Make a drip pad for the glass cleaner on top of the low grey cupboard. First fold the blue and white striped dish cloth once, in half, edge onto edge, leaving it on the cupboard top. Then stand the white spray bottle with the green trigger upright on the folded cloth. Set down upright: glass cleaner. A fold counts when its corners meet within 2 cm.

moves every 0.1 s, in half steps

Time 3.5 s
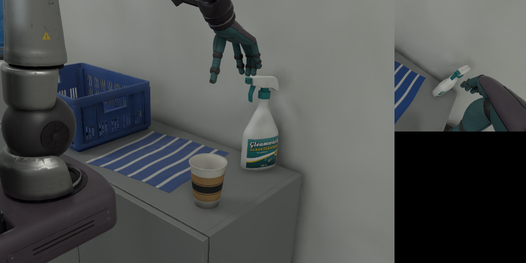C522 R518561494500600500567500574096t515488623i521606624m504606625r487607622l472604602e438477418

R499500498t500501500i500499500m500499500r500499500l500499500
R483514514500496500500t500512501i500488501m500488500r500488500l500491505
R457540539500490500500t500512501i500486501l500492504
R436562561498484501500t500514501i500487500m500488500r500489500
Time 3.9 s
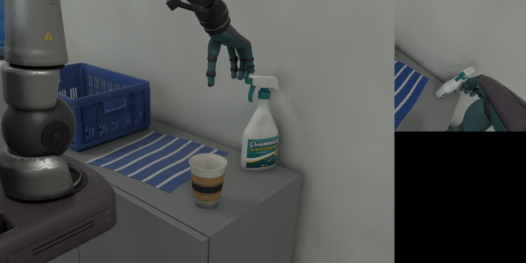C522 R514565498500600500564500577080t515499624i521593625m504595625r487596622l472596607e439477419

R426574571498482501500t500513500i500488500m500488500r500488500l501489503
R435576572500480500500t500513500i500488500m500488500r500488500l500487502
R446580571500482500500t500512500i500488500m500488500r500489500l500488501
R468582569500486500500t500511500i500488500m500488500r500488500l500493499
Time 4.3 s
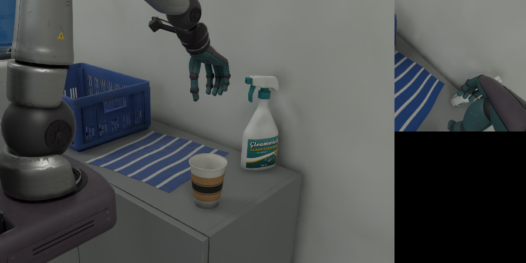C522 R504577509500600499556501583053t515513624i521579625m504582625r488583622l473581610e444479426

R485582565t500510500i500495500m500489500r500489500l500493499
R506582562t500502500i500495500m500495500r500495500l500497500
R520584561t500502500m500496500r500496500l500496500
R530588560m500499500
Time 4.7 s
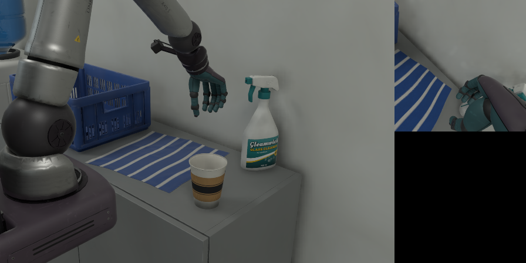C522 R504594522499600498553502585036t515520625i521571625m504572625r488572622l473574609e453483440

R536590561t501509498i500496499m500497499
R537590560t500503500i500498500m500499500
R539588559t499500500i500501500
R537588560t499497501
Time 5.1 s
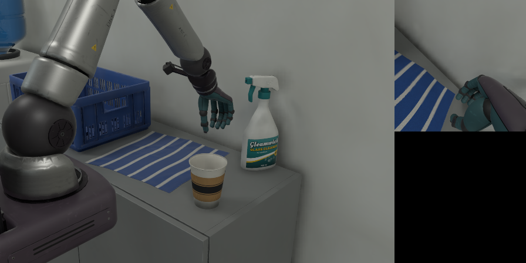C522 R510610534499600498553502585031t515524624i521570625m504570625r488571622l473573609e463494456

R538588561
R530570548t500499500
R517540525
R505512506
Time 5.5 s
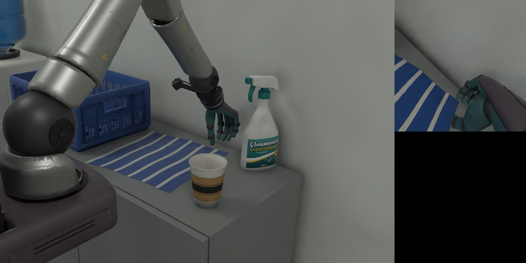C522 R515621542499600498553502585033t515523624i521571625m504570625r488571622l473573609e470505466

hold
hold
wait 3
R501496494
hold
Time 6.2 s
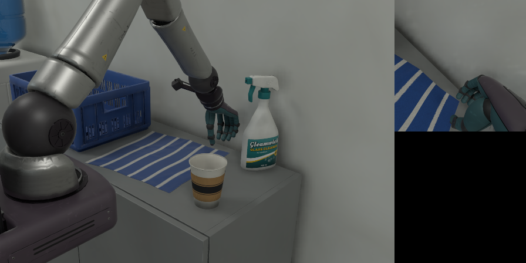C522 R515621542500600499553501585033t515523624i521571625m504570625r488571622l473573609e470505466

hold
hold
R502500499
R506516501
R511532504
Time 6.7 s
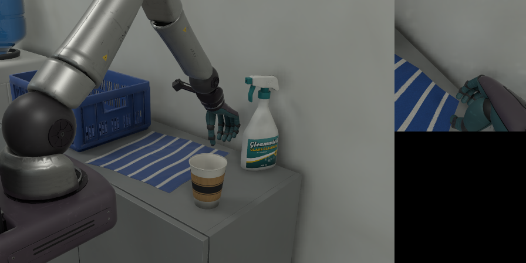C522 R515622541500600499553501585033t515523624i521571625m504570625r488571622l473573609e470505466

R515546506
R516548508
R511540504
R506528501
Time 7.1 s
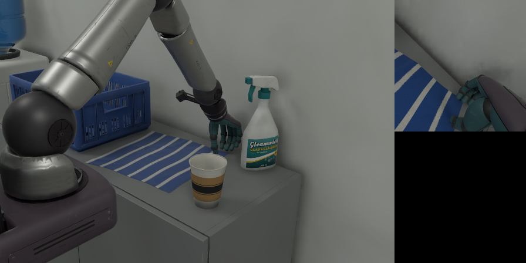C522 R518631543499600498553502585033t515523624i521571625m504570625r488571622l473573609e475511470

hold
R500504497
hold
hold
R500502497
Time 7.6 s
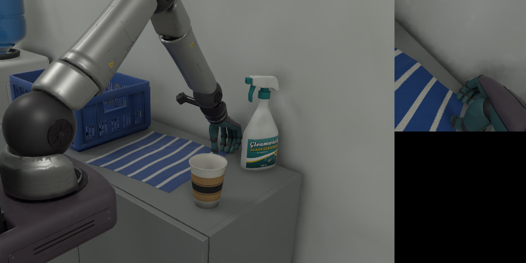C522 R518632543500600499553501585033t515523624i521571625m504570625r488571622l473573609e475512470

R500504497
hold
Rm500501500
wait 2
R500502497
R499504496
R499506496
Ri500501501
hold
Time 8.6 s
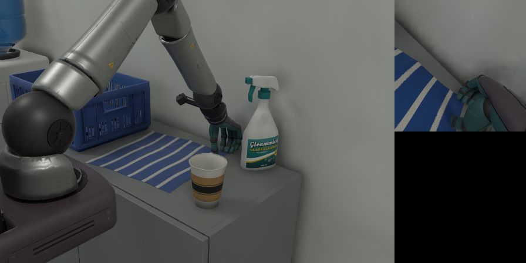C522 R518632543500600499553501585033t515523624i521570625m504570625r488571622l473573609e476513470

Rm500502501
hold
Rt501505500i500495500m500496500r500494500l500496500
hold
R499504496t500505500i500494500m500495500r500494500l500495500
Rt500504500i500494500m500495500r500494500l500495500
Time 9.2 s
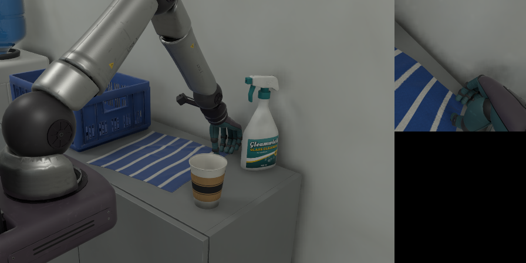C522 R518632543500600500553500585024t515527624i521565626m504566625r488565622l473569609e476513470

Rt500504500i500495500m500495500r500494500l500495500
R498506497t500504500i500494500m500495500r500494500l500495500
Rt500504500i500494500m500495500r500494500l500495500
Rt500505500i500494500m500495500r500494500l500495500
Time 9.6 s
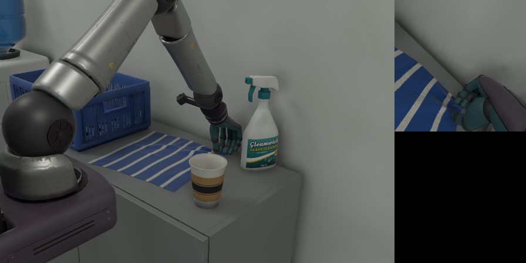C522 R519632543500600499553500585015t515531624i521559626m504561625r488559622l473563609e476513471

Rt500505500i500494500m500495500r500494500l500495500
Rt500505500i500494500m500495500r500494500l500494500
R498506494t500506499i500494499m500495500r500494499l500494500
Rt500506500i500494499m500495500r500495499l500494500
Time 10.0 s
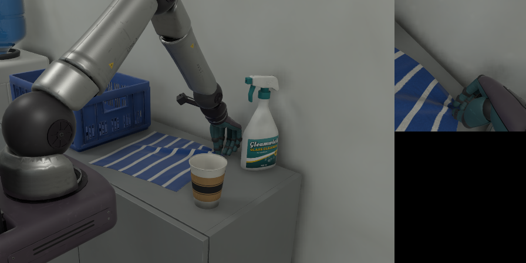C522 R518632543500600499553501585002t515536625i521552626m504554625r487551622l472556609e476513471

R498504494t500505500m500495500l500494500
Rt500506500m500495500
Rt500508499m500495500
Rt500506498m500499499
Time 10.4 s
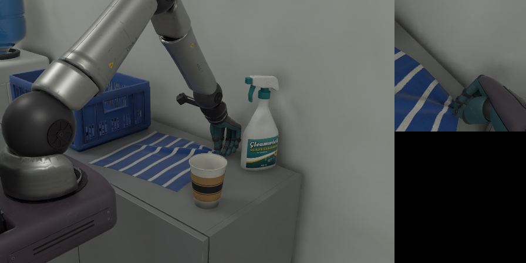C522 R518632543500600499553501585000t515539626i521549625m504549626r487547621l472550610e476513470

Rt501512496i499494498m500498498
Rt501518494i499491497m500496498
Rt501518493m500495498
hold
hold
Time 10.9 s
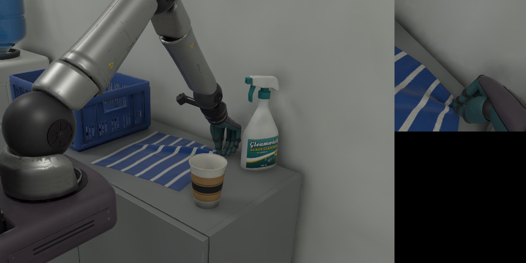C522 R518632543500600499553501585000t514543624i522549625m503547625r487547621l472549610e476513471

hold
Rt503514495
hold
R500498497
R500494497
R498490497
R498480497
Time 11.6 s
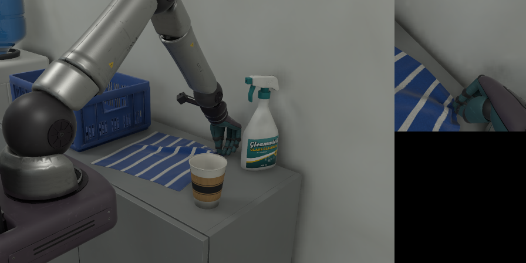C522 R518632543500600499553501585000t514544624i522550626m503547625r487547621l472549610e475512470

R495468494500498500500i498490496
R491448482500496500500
R482434468500494497500
R475424459499492496500
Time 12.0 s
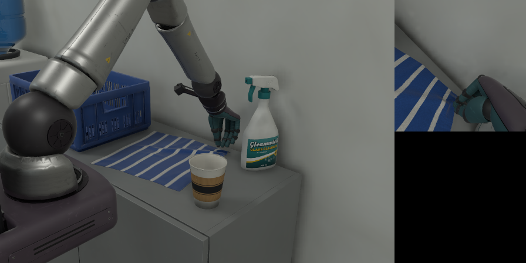C522 R517624541500600499552501586000t514544624i521550626m503547625r487547621l472549610e473506466

R470424455498492497500
R471424454498492497500t501501500i500499499m501502500r500504500l500503500
R470428450498492497500
R467430445498490497500t501502499i500498499
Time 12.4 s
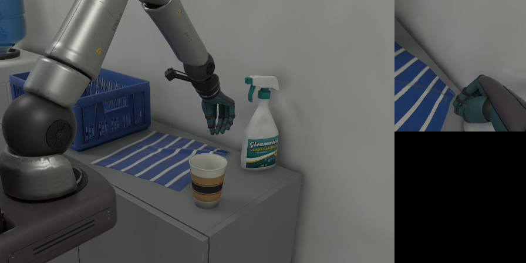C522 R512611533503600498548501588000t514543624i521552626m504549625r487550621l472552609e467496456

R463434440498490497500t501503499
R460436437498490497500t501503499
R459440435498490497500
R459450435498490497500
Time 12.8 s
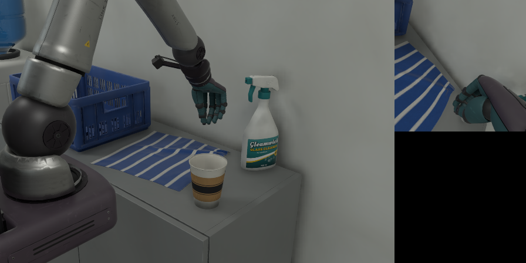C522 R504598521506600497541501591000t515543624i522552626m504550625r487551621l472552610e460486443

R459464435498490497500
R462484439498492497500
R464504442498492497500t500502499
R468524446498494497500i499497499
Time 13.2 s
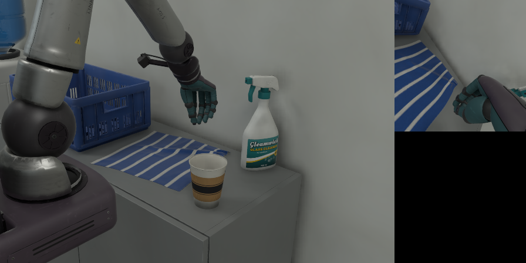C522 R498595512508600496537501593000t515543624i522552626m504550625r487551621l472552610e455482432

R469540448499494498500
R467548449499494498500
R467552449499494498500i500497499
R466554448499494496500
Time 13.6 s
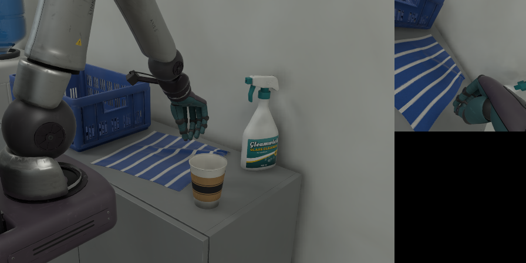C522 R492605502510599495533501594000t514543624i522552626m504550625r487551621l472552610e457482430

R470550452500494497500t500503499i500498499
R480534468499496498500
hold
hold
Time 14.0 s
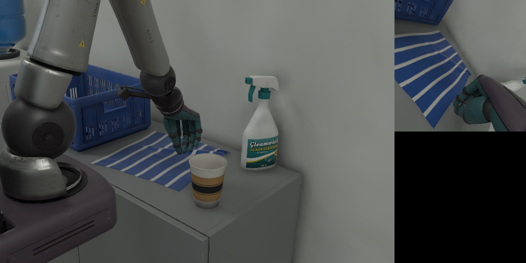C522 R489610497511599495531501595000t514543624i522552626m504550625r487551621l472552610e459483430

hold
R502500503501502502500t500502499
R520502538504512505500t500499499i500501500m500502500r500502501l500503500
R541506577505524509500t500490500i501509501m500507500r500509501l499508500
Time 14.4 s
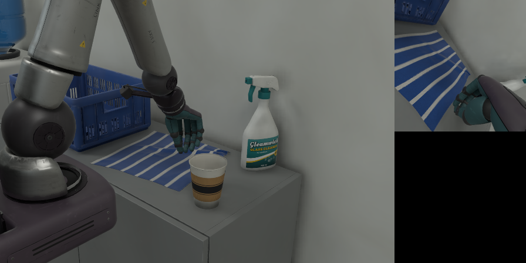C522 R491611500509599496535501594000t515542623i522553626m504550625r487552622l472554609e460483432

R556508606506534511500t500481501i500517501m500518501r500518501l500516500
R559510614506538511500t500481501i500517500m500514500r500514500l501516500
R560512611506536511500i499511499m500512500r500508499l501511500
R559516606506532508500m500507500r500505499l501506500
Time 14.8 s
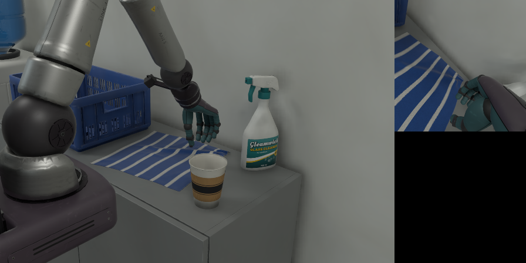C522 R501613520501600497554502584032t514523624i522571626m504568625r487568622l472571610e459489450

R561524602505522506500r500504500
R564530600
R566536596t500501500i500499500
R561538587
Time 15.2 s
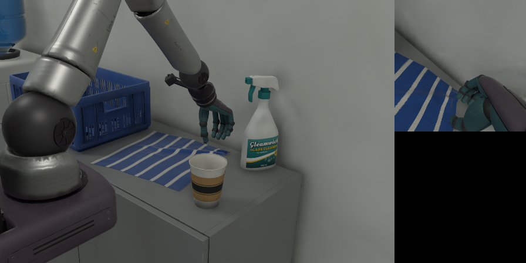C522 R510618537498600498560502580034t515522624i521571625m504571626r487571622l473573610e460500467

R542528556
R520514525
hold
R500498497
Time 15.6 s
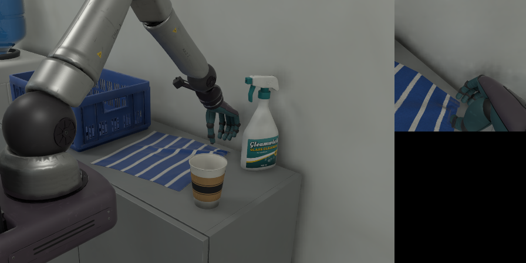C522 R516622544499600499560502580033t515523624i521571625m504571626r487571622l473573610e463507472

hold
R502500499i500499500m500499500r500497500l500497500
R507514502t501505499i500497499m500498499
R513528507t500503500i500497500m500496500r500497500
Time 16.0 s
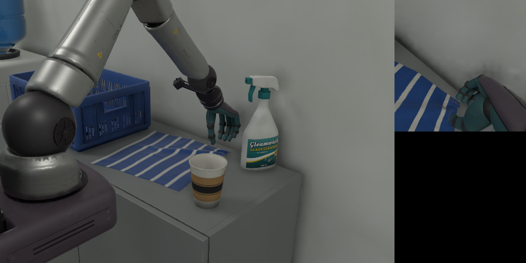C522 R516623545499600499560502580029t515525624i521569625m504570625r487569622l473571610e464507473

R517538509t500504500m500499500
R517540509t501508498i499496499m500498499
R511532504t500502500i500499500m500499500
R506524501t500498500
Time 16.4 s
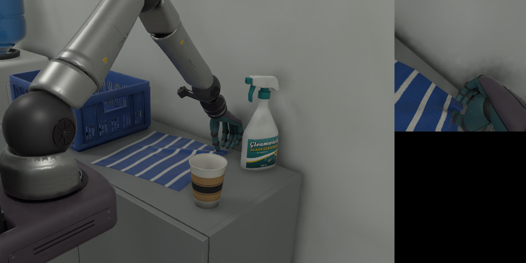C522 R519630546499600499560502580022t516530623i521566625m504567625r487568622l473570610e468513475

R500520497
R500516497t500497501i500501500
R500512497
hold
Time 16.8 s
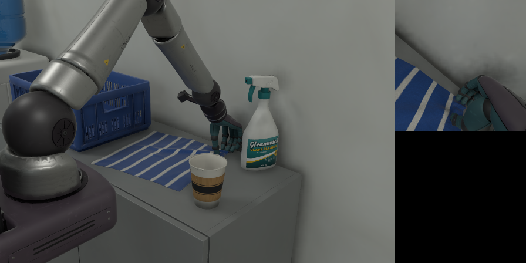C522 R519632547499600499560501580025t515526624i521566625m504567625r487568622l473570610e469514476

hold
Rt500505500i500497501m500496501r500495500l500495500
hold
R499504496t500505500i500496500m500495500r500494500l500494499
R499506496t500505500i500494500m500494500r500494500l500494499
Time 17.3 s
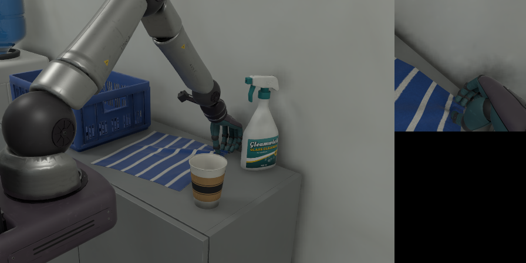C522 R519632547499600500560501580018t515530625i521564626m504563626r487563622l473566610e469515476

Rt500505500i500494500m500494500r500494500l500495500
Rt500505500i500495500m500495500r500494500l500496500
Rt500505500i500494500m500494500r500494500l500496500
Rt500505500i500494500m500495500r500494500l500495500
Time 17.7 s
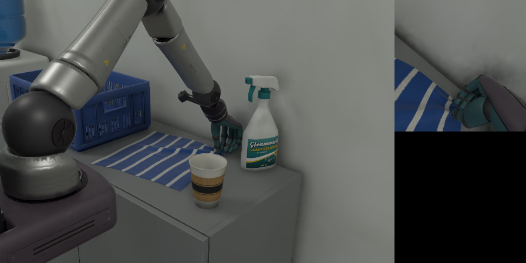C522 R520632547499600500560501580004t515536625i521556626m504555625r487555622l472559609e469515476

Rt500505500i500494500m500495500r500494500l500495500
Rt500506500i500494499m500495500r500494500l500495500
Rt500508499i500494498m500494499l500495500
Rt500507499i500496499m500499499l500495500
